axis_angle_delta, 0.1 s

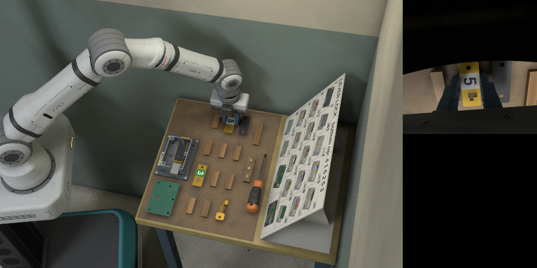R 676 152 17, -1 0 -100, 95 -31 0, 27. Base. Camera 645 -918 1544, -4 56 -83, 100 -6 -8

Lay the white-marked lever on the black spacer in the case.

position: 0.0 0.0 0.7; gripper: 2.4
base: 0.0 0.0 0.0
